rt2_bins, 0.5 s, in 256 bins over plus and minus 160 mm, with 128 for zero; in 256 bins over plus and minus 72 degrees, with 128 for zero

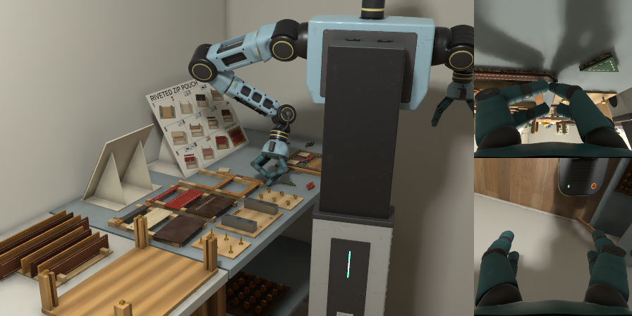R 305 -275 195, 0 0 -100, 0 100 0, 112, tips 19 -66 131, 19 66 131, -19 66 131, -19 -66 131. L 88 283 18, -51 10 -85, -19 -98 0, 0, tips 1 0 132, 19 -13 106, -19 -13 105, -19 13 105. Base. Camera -1571 -73 739, 90 25 -35, 27 -96 0

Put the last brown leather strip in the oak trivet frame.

0 128 128 128 128 128 128 0 128 128 128 128 128 128 128 128 128 128 128 128 146 125 127 128 128 128 255 128 128 128 128 128 128 128 128 128 128 128 128 128 128 128
